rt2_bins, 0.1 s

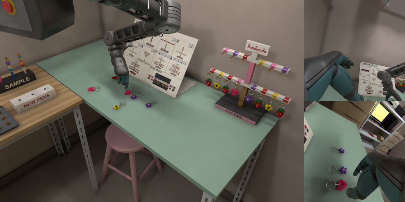R 301 -168 61, 0 0 -100, -74 -68 0, 23, tips 15 21 124, 15 73 125, 6 43 74, -10 40 66. L 242 254 328, 15 -84 -52, -92 7 -38, 96, tips 15 12 123, 21 -106 124, 4 -106 125, -13 -107 122. Base. Camera -551 -703 724, 72 33 -61, 41 -91 0

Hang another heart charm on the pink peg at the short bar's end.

0 130 126 122 128 128 128 195 128 128 128 128 128 128 128 128 128 128 128 128 128 128 128 128 128 128 0 128 128 128 128 128 128 128 128 128 128 128 128 128 128 128
